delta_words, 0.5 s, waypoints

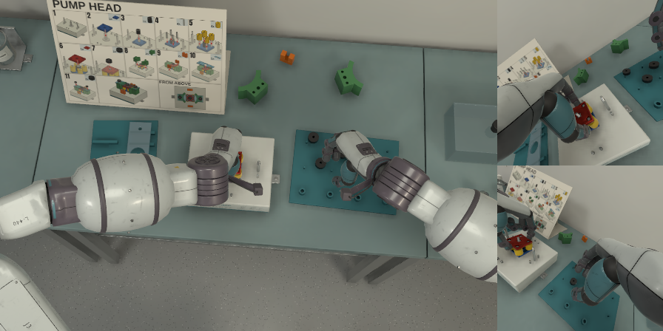R 209 1280 423, -22 98 -3, -17 0 99, 36, tips 22 30 153, 34 86 155, 9 87 155. L -32 1325 452, 3 100 1, -10 1 -100, 31, tips 22 -23 153, 22 -93 155, 9 -56 79. Base. Camera 1437, 1 95 32, 100 -1 0

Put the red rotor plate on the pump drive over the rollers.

R right 0 close 1t500501500i500500500m500500500 L right 1 down 1 tipaway 0 open 2t500501500i500499500m500501501 B500500500
